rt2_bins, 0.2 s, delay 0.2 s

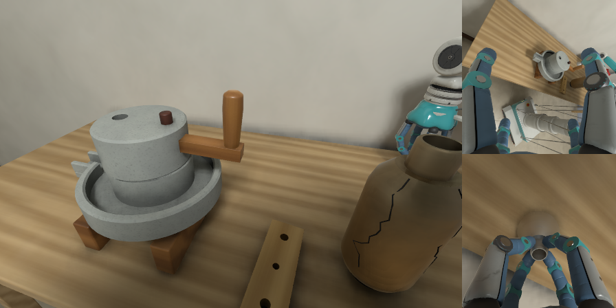R 457 -580 59, 0 1 -100, 67 74 1, 16, tips 0 -15 122, 15 0 123, 0 14 123, -14 0 123. L 412 494 455, 44 -69 -58, 36 -45 82, 126, tips 0 73 123, 73 0 123, 0 -73 123, -73 0 123. Base. Head -18 32. Camera 162 -27 336, 81 -26 -53, -30 -95 0

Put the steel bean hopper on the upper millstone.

0 128 129 146 128 128 128 253 128 128 128 128 128 128 128 128 128 128 128 128 128 126 128 128 128 128 30 128 119 128 117 128 129 128 138 128 138 128 129 128 128 128 128 128
